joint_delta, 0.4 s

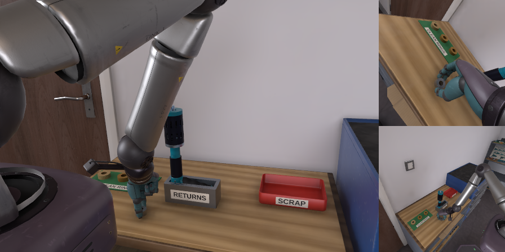R joints 26 70 31 113 6 -27 -53, 497 80 28, 0 0 -100, 91 43 0, 26, tips 15 26 124, 25 66 125, 6 68 125, -10 43 56, -22 42 51. Torso joints 787. Base. Camera -117 -279 466, 90 31 -30, 31 -95 -5

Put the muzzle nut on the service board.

R499501499500502498500520t500491500i499512500m500510500r500498504l501498505 B500500500
